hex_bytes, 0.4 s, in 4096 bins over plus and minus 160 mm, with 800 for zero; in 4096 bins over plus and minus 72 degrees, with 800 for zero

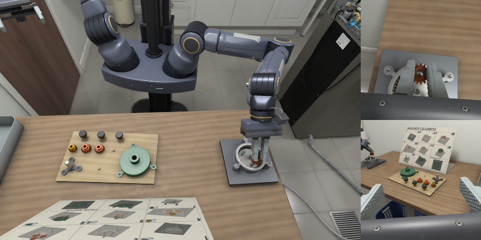R -521 411 669, 58 12 -81, -81 -4 -59, 110. L 274 579 268, 7 75 -65, -99 0 -11, 17. Base. Camera 1543, 4 82 57, 100 -5 0

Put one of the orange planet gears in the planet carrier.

7FE8037FD8008008000007547F58CA800800800FFF800800800
